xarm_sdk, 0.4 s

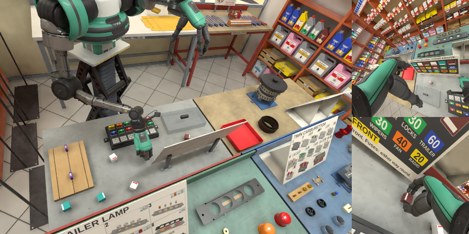R 476 -263 37, -1 -1 -100, 84 -54 0, 34, tips 16 22 124, 24 71 125, 6 70 125, -10 40 66, -22 39 60. L 490 -85 554, 0 0 -100, -100 0 0, 96, tips 15 12 123, 21 -106 124, 4 -106 125, -13 -107 122, -28 -104 102. Base. Camera 710 -685 871, -20 64 -74, 86 48 19
right.set_servo_cartesian([475.7, -262.7, 36.8, 180.0, 0.6, 57.6])
right.set_gripper_position(297)
right.move_thumb(15.6, 21.8, 124.2)
right.move_index(23.5, 70.5, 125.2)
right.move_middle(6.0, 70.2, 125.1)
right.move_ring(-9.9, 40.1, 66.1)
right.move_little(-21.6, 38.7, 59.8)
left.set_servo_cartesian([490.1, -84.7, 554.4, 179.9, -0.1, -90.0])
left.set_gripper_position(850)
left.move_thumb(15.1, 12.0, 123.1)
left.move_index(21.1, -105.7, 124.2)
left.move_middle(4.0, -106.2, 125.3)
left.move_ring(-12.5, -106.9, 121.6)
left.move_little(-28.1, -104.4, 102.2)
base.move(0.0, 0.0, 0.0)

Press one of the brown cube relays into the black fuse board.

right.set_servo_cartesian([475.9, -262.5, 33.3, 179.9, 0.6, 57.6])
right.set_gripper_position(189)
right.move_thumb(15.1, 27.8, 124.3)
right.move_index(23.5, 64.1, 125.2)
right.move_middle(6.0, 62.3, 125.1)
right.move_ring(-10.0, 40.1, 65.6)
right.move_little(-20.6, 38.9, 59.7)
left.set_servo_cartesian([490.0, -84.8, 554.5, 179.9, -0.1, -90.0])
base.move(0.0, 0.1, 0.0)
